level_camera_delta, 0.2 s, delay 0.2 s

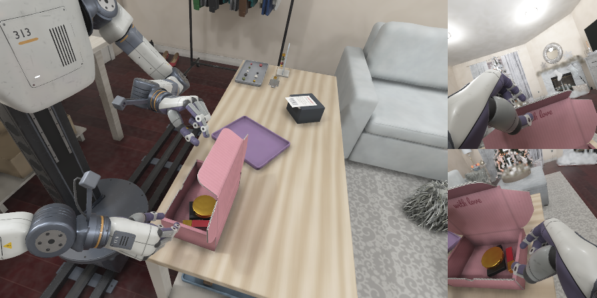R -100 527 319, 40 61 69, 86 0 -50, 16, tips 15 27 124, 14 71 125, 6 44 74, -10 40 66, -21 39 59. L -33 389 463, 56 54 -63, -58 80 16, 14, tips 15 -27 124, 15 -67 125, 7 -44 74, -10 -40 66, -21 -39 60. Base. Camera 638, 4 68 74, 100 -6 0

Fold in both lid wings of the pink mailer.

R509481471501495500499t500500500i501497500m500500500r500500499l500500500 L507515551496507525499t500500500i500500500m500500500r500500500l500500500
